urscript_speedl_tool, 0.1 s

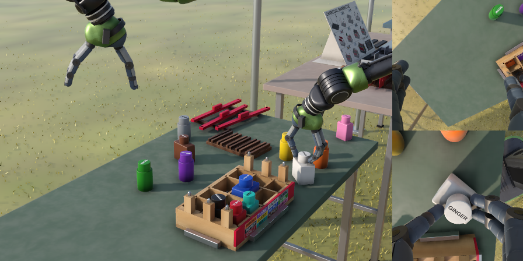R 311 668 1402, 0 100 0, 80 0 -60, 36, tips 0 -27 145, 12 26 147, -12 26 146. L -220 365 1170, -16 99 5, 97 15 19, 126, tips 0 75 145, 12 -74 147, -12 -74 147. Base. Camera 1529, 0 39 92, 100 1 0

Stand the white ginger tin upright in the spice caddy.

speedl(in_tool([0.000, 0.000, 0.000, 0.00, 0.00, 0.00]), a=5) # right
rq_move(200) # right
set_thumb([0.000, 0.014, 0.000]) # right
set_index([0.000, -0.014, 0.000]) # right
set_middle([0.000, -0.014, 0.000]) # right
speedl(in_tool([0.000, 0.000, 0.000, 0.00, 0.00, 0.00]), a=5) # left
rq_move(0) # left
set_thumb([0.000, 0.000, 0.000]) # left
set_index([0.000, 0.000, 0.000]) # left
set_middle([0.000, 0.000, 0.000]) # left
set_base([0.000, 0.000, 0.00])
